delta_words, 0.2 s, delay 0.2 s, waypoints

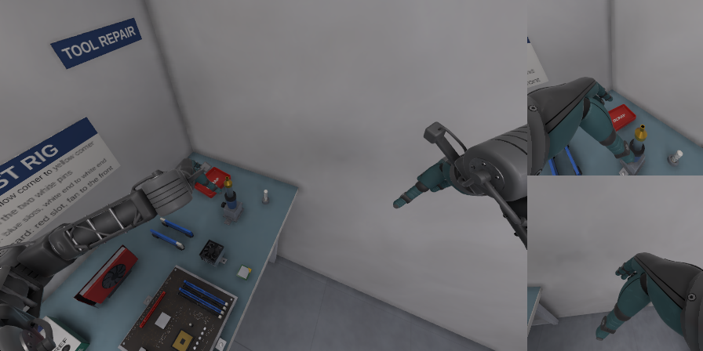R 315 365 283, -24 96 16, 78 9 61, 96, tips 15 -12 123, 21 106 124, 4 106 125, -13 107 122. L -165 486 426, 39 83 40, 62 8 -78, 72, tips 15 12 123, 16 -106 124, 6 -44 74, -10 -40 66. Base. Camera 1527, 0 75 67, 100 0 0

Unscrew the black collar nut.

R right 0 L left 10 down 9 near 7 tipnear 3 ccw 4 tipright 2 close 1t500500500i501500500m500500500r500500500 B501500500
